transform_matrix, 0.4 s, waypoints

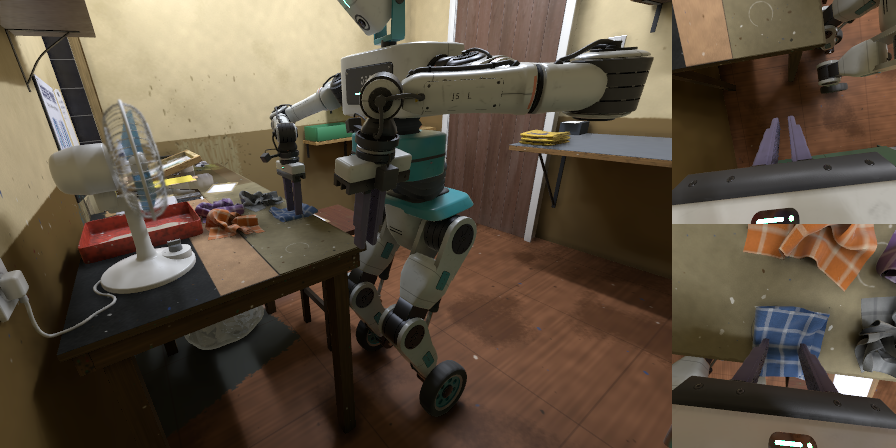R 297 -228 768, 0 0 -100, 0 -100 0, 56. L 383 296 872, 0 -20 -98, -100 0 0, 16. Base. Camera 714 744 1134, -47 -79 -38, -84 53 -6
right matrix: 1.000 0.003 0.004 0.297 0.003 -1.000 -0.002 -0.228 0.004 0.002 -1.000 0.768; gripper: 0.056
left matrix: 0.002 -1.000 -0.002 0.383 -0.981 -0.002 -0.195 0.296 0.195 0.003 -0.981 0.872; gripper: 0.016
base: 0.000 0.000 0.000

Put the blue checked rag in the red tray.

right matrix: 1.000 0.018 -0.006 0.271 0.018 -1.000 0.002 -0.244 -0.006 -0.002 -1.000 0.766
